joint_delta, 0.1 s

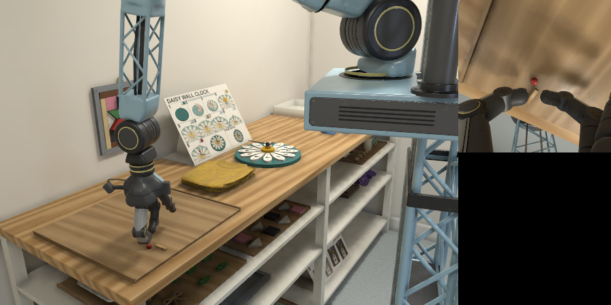R joints -32 58 -7 114 27 10 75, 565 232 46, 0 -3 -100, 27 -96 3, 17, tips 0 -21 158, 30 125 157, 0 19 160, -30 125 157. Torso joints 742. Base. Camera 4 1023 583, 37 -87 -32, -93 -38 -3

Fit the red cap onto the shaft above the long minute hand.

R503510501491500499499500t500500500i500499500m500500500r500500500
